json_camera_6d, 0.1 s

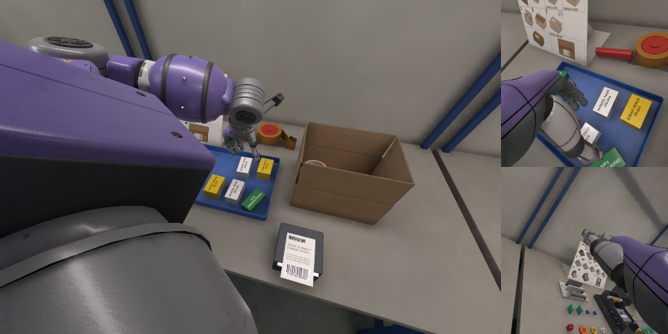R 581 240 147, 33 30 90, 57 -82 6, 30, tips 55 104 74, 26 144 97, 4 153 102, -18 147 95. L -9 -44 595, 26 69 67, 63 40 -67, 66, tips 15 -5 125, 21 -86 126, 4 -87 125, -12 -88 122. Base. Head 51 48. Camera 601, 0 -67 -75
{"right": {"position": [0.581, 0.240, 0.147], "rotation": [-0.754, -0.490, 0.438, 0.569, -0.820, 0.062], "gripper": 0.030, "thumb": [0.055, 0.104, 0.074], "index": [0.026, 0.144, 0.097], "middle": [0.004, 0.153, 0.102], "ring": [-0.018, 0.147, 0.095]}, "left": {"position": [-0.009, -0.044, 0.595], "rotation": [0.733, -0.595, 0.329, 0.627, 0.404, -0.666], "gripper": 0.066, "thumb": [0.015, -0.005, 0.125], "index": [0.021, -0.086, 0.126], "middle": [0.004, -0.087, 0.125], "ring": [-0.012, -0.088, 0.122]}, "base": [0.000, 0.000, 0.000], "head": [0.886, 0.841]}

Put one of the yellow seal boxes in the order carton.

{"right": {"position": [0.581, 0.241, 0.147], "rotation": [-0.752, -0.491, 0.439, 0.571, -0.818, 0.062], "gripper": 0.029, "thumb": [0.055, 0.104, 0.074], "index": [0.026, 0.144, 0.097], "middle": [0.004, 0.153, 0.103], "ring": [-0.018, 0.147, 0.095]}, "left": {"position": [-0.060, -0.020, 0.617], "rotation": [0.566, -0.702, 0.431, 0.764, 0.251, -0.594], "gripper": 0.063, "thumb": [0.015, -0.007, 0.124], "index": [0.021, -0.085, 0.126], "middle": [0.004, -0.086, 0.125], "ring": [-0.013, -0.088, 0.122]}, "base": [0.000, 0.000, 0.000], "head": [0.885, 0.840]}
